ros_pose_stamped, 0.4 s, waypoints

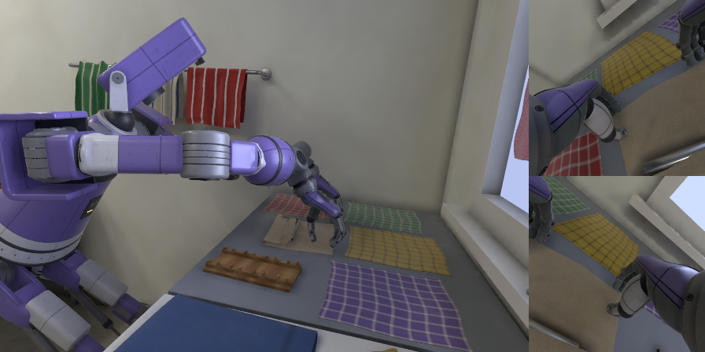R 667 54 810, -1 0 -100, 99 -10 -1, 33, tips 15 23 124, 21 70 126, 4 71 125, -13 71 121. L 679 234 809, -1 0 -100, -100 6 1, 33, tips 15 -22 124, 21 -71 126, 4 -71 125, -13 -72 122. Base. Camera 593 -818 1157, -11 97 -21, 99 12 6
right_pose: {position: {x: 0.6668, y: 0.0543, z: 0.8102}, orientation: {x: -0.741, y: -0.671, z: 0.005, w: 0.004}}
right_gripper: {position: 0.0328}
right_thumb: {thumb_x: 0.0150, thumb_y: 0.0230, thumb_z: 0.1244}
right_index: {index_x: 0.0209, index_y: 0.0704, index_z: 0.1255}
right_middle: {middle_x: 0.0038, middle_y: 0.0711, middle_z: 0.1251}
right_ring: {ring_x: -0.0126, ring_y: 0.0714, ring_z: 0.1212}
left_pose: {position: {x: 0.6787, y: 0.2339, z: 0.8093}, orientation: {x: 0.686, y: -0.728, z: -0.004, w: 0.004}}
left_gripper: {position: 0.0334}
left_thumb: {thumb_x: 0.0149, thumb_y: -0.0224, thumb_z: 0.1242}
left_index: {index_x: 0.0209, index_y: -0.0709, index_z: 0.1256}
left_middle: {middle_x: 0.0041, middle_y: -0.0708, middle_z: 0.1252}
left_ring: {ring_x: -0.0126, ring_y: -0.0716, ring_z: 0.1219}
base: {forward: 0.0000, left: 0.0000, turn_left: 0.000}

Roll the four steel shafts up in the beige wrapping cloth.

right_pose: {position: {x: 0.6677, y: 0.0558, z: 0.7946}, orientation: {x: -0.741, y: -0.671, z: 0.005, w: 0.003}}
right_gripper: {position: 0.0325}
right_thumb: {thumb_x: 0.0151, thumb_y: 0.0227, thumb_z: 0.1245}
right_middle: {middle_x: 0.0038, middle_y: 0.0712, middle_z: 0.1254}
right_ring: {ring_x: -0.0125, ring_y: 0.0715, ring_z: 0.1212}
left_pose: {position: {x: 0.6827, y: 0.2334, z: 0.7941}, orientation: {x: 0.686, y: -0.728, z: -0.003, w: 0.002}}
left_gripper: {position: 0.0333}
left_thumb: {thumb_x: 0.0150, thumb_y: -0.0223, thumb_z: 0.1242}
left_index: {index_x: 0.0209, index_y: -0.0703, index_z: 0.1255}
left_middle: {middle_x: 0.0040, middle_y: -0.0712, middle_z: 0.1250}
